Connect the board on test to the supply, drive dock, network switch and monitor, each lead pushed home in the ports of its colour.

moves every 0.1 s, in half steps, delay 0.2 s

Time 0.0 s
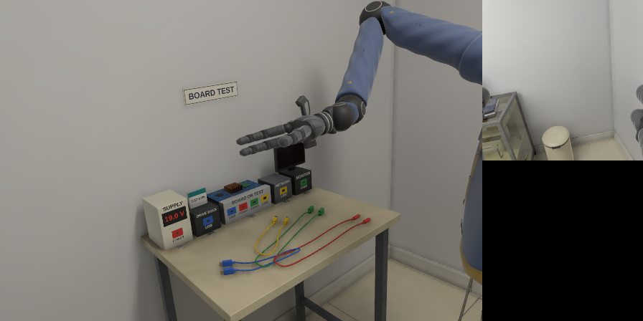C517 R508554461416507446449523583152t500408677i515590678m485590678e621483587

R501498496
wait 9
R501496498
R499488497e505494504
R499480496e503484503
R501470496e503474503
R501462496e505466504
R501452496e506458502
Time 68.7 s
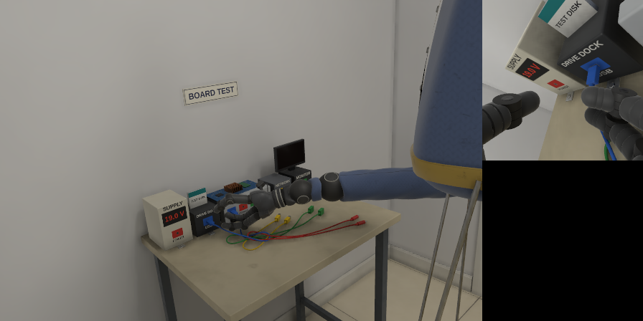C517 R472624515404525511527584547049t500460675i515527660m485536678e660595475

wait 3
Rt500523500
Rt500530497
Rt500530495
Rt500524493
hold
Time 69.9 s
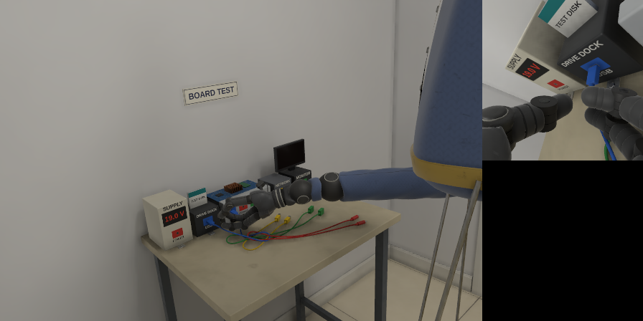C517 R472624515404525511527584547009t500500670i515527660m485536678e660595475

R489498507e481508488
R479500519e462516473
R476500524e454520467
R476500522e455518469
R483500515e462514475
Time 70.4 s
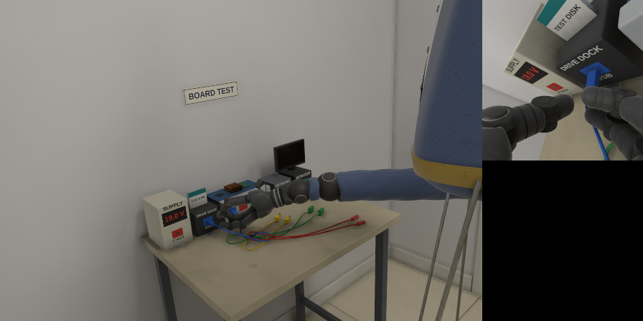C517 R469624518404525511527584547009t500500670i515527660m485536678e654598470

R488496511e472510481
R493494508e477508486
R493492508e478506489
R493492508m500500501e480504491
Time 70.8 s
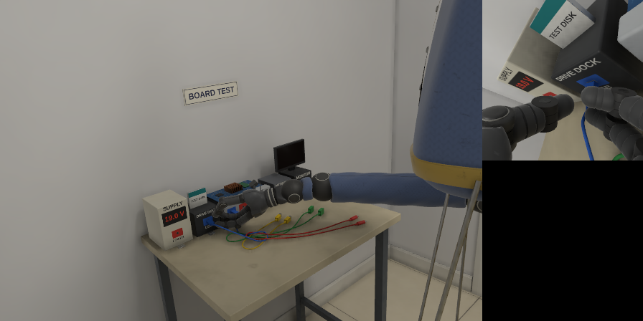C517 R466624521404525511528584547009t500500670i515526660m485537678e648601464

R493492510e478504491
R490492512m500502502e475506492
R488492513m500505503e473506492
R485490514m500509504e471504493
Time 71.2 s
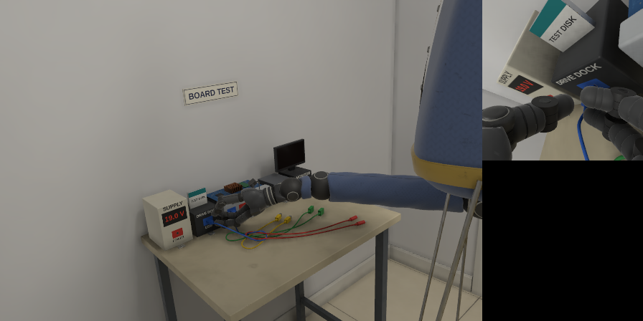C517 R465624522404526511528584546007t500500670i515526660m485534677e644602460

R483490515m500511504e471502493
Rm500513504e477502501
R485490514m500515504
R491492510m500516504e489502494
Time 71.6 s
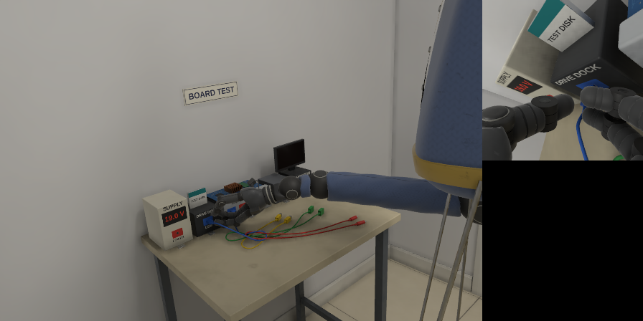C517 R465624522405528510530584545007t500500669i515526660m485533677e641603457

R497494503m500517504e491504481
R504498495m500518503e498504480
R511500487
R527494473m500511501
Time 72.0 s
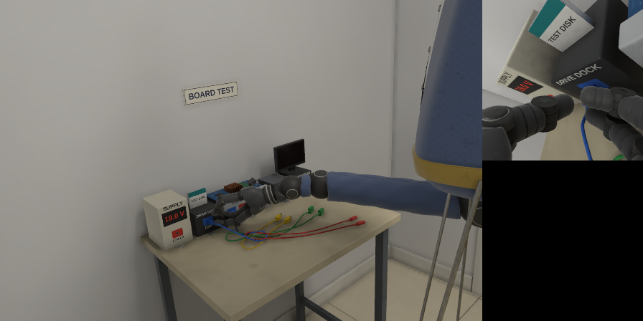C517 R466624522404527510529584545009t500500670i515526660m485538679e640604453

R542488461m500494498
R533488468m500487498
Rm500488498
R499496496m500493499
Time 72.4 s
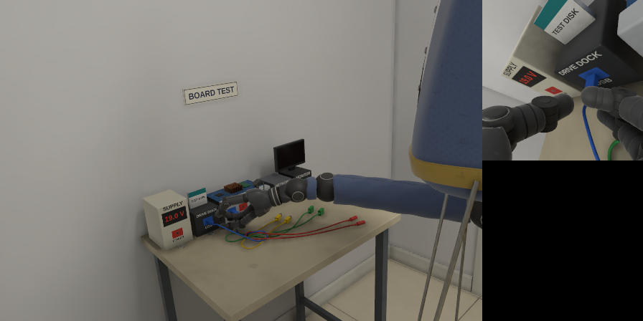C517 R472623517404526511528584547014t500500670i515527660m485547680e647604447

hold
Rm500498500
hold
R502492494t500472501i500495500m500501487
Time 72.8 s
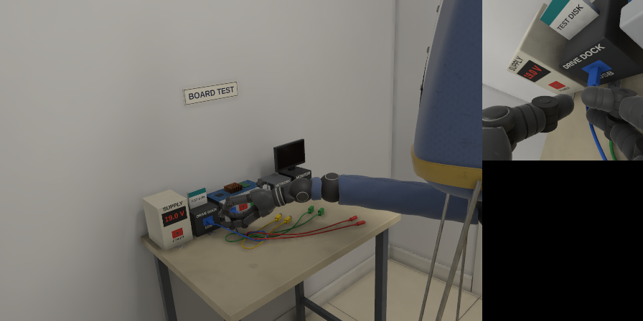C517 R472623516404526511528584547009t500500670i515527660m485538678e647604447

R505484491t500467495m500498482
R507478490503498499500t500470488m500497485
R511474491503496499500t500488489m500493493
R521472494510490495500t500498494m500490498
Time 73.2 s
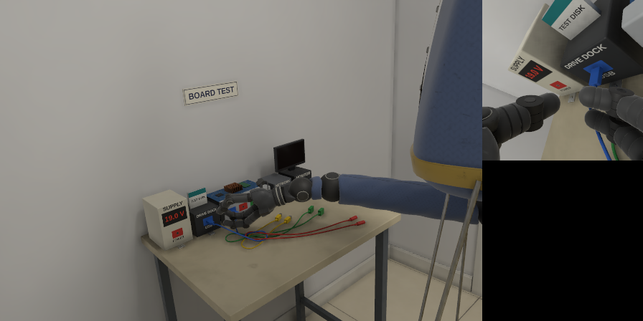C517 R473621515404526511528584547032t500474667i515523660m485534664e648604447

R535472496518482489500t500503499m500494500
R547476502529472482500t500506500m500495500e546474586
R559484506537462476500t500508500m500495500e550462614
R567492508543456471500m500496500
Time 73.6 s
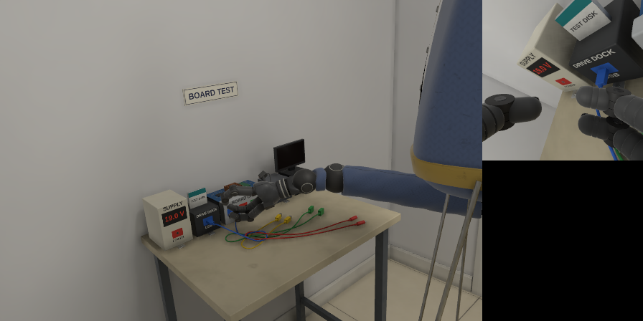C517 R478616514405530505527577557032t500470659i515522660m485526660e655601457

R572498510543452470500t500501500m500499500
R576502511542450467500t500503498i500496498m500497498
R581504511540450466500t500501500i500499500m500499500
R593506512541448463500t500504498i500496498m500495498
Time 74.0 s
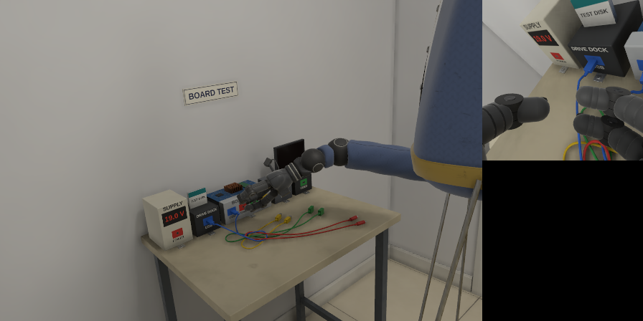C517 R492616516414550489518551584024t500475659i515522660m485522660e666589485

R605510514540444458500t500500501i500502501m500501501
R616514518537446457500i500502501
R622516518532452460500
R623516516525458460500
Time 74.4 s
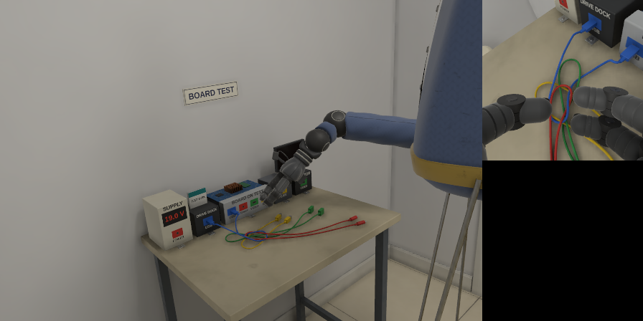C517 R512619519436574480494521598019t500478658i515520659m485520659e671571512

R620512517521462460500
R614508517518466464500e511420573
R608506515513470466500e516398583
R605504514510474468500e514380588
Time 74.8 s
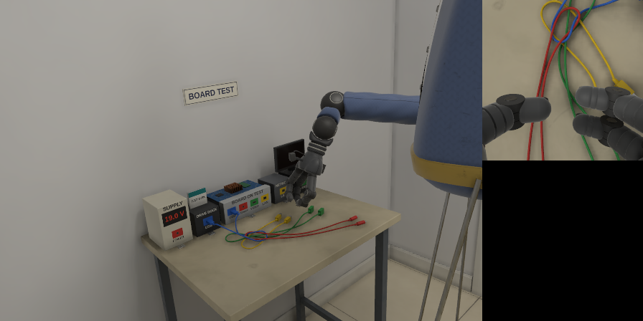C517 R538623523463591481470508595022t500477659i515521660m485521660e676555527

R604502516510478469500e508378580
R596506514507480471500e502390568
R588510513507480473500e493406556
R574518511505482477500e487430542
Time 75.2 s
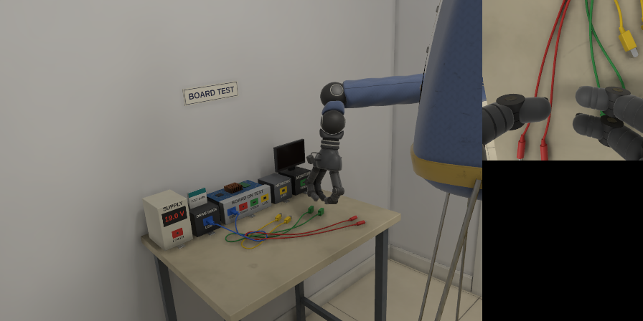C517 R560625526487598485455508589022t500477659i515521660m485521660e678531543

R563526507504486480500e485452529
R547534504503490484500e483470520
R531534501502494488500e485482514
R516522501e489492507
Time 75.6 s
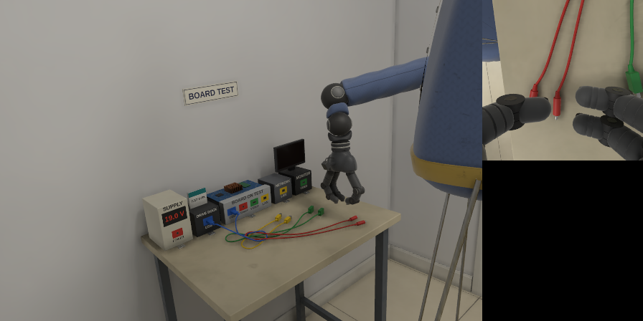C517 R576630529503599488447512584022t500477659i515522660m485521660e676520550

hold
hold
hold
R499520489500488500500e491502501
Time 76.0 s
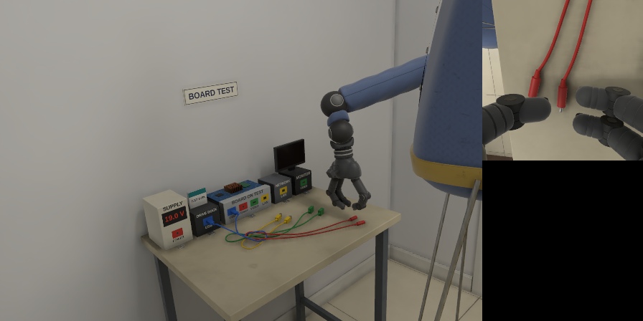C517 R579635529507599488446514583022t500477659i515522660m485521660e674519551

R501540484500480500500e479500506
R500544487500484500500e479498508
R500534494e485494508
R499522497e492496504
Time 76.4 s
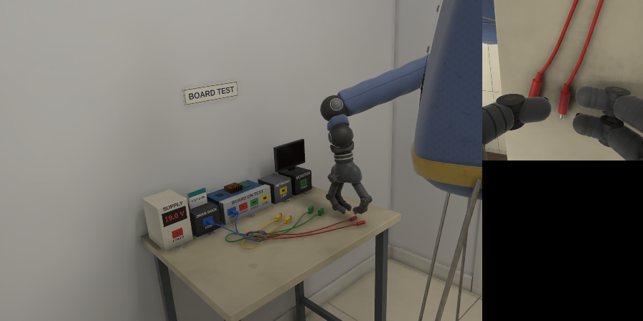C517 R579640527509599489439514578022t500477659i515522660m485522660e671519552

R501512496
R501504496
hold
hold
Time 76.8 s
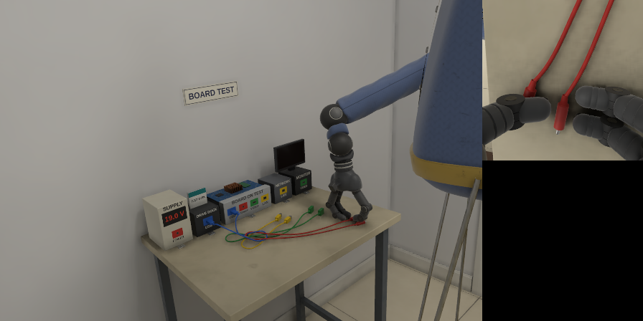C517 R579645527509599489438514577022t500477659i515521660m485521660e670519552

hold
Rt500505500i500495500m500495500
hold
Rt500505500
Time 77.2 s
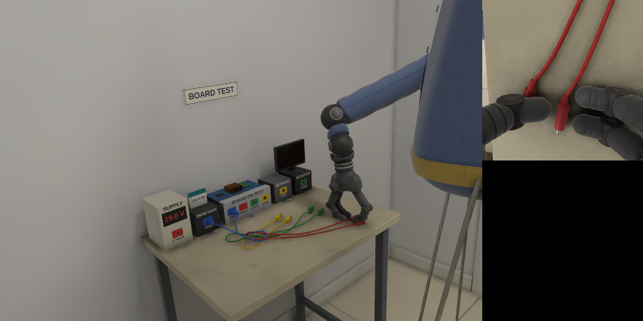C517 R579645527509599489438514577021t500477659i515521660m485521660e670519552

Rt500503500i500496500m500496500
Rt500503501i500496501m500496501
Rt500503500i500496501m500496501
Rt500504500i500496501m500496501
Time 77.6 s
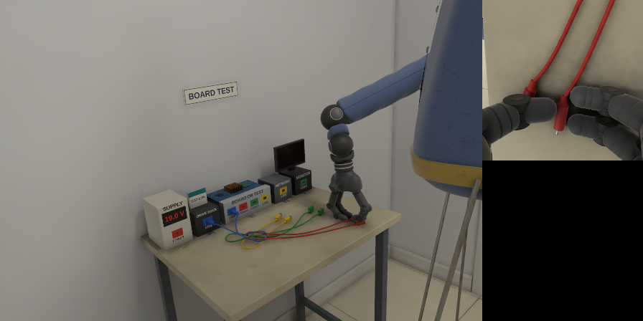C517 R579645527509599489438514577009t500483658i515515659m485515659e670519552

Rt500499500i500495500m500501500
Ri500495500m500501500
Ri500494500
Ri500495500
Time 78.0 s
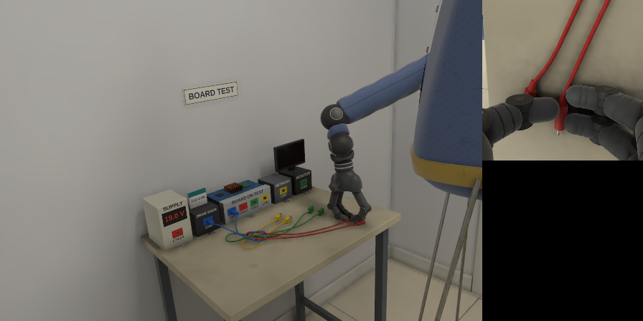C517 R579645527509599489438514577006t500484659i515511660m485513660e670519552

Ri500494499
Rt500502499i500499499
Rt500505498i500498498m500497499
Ri500498498
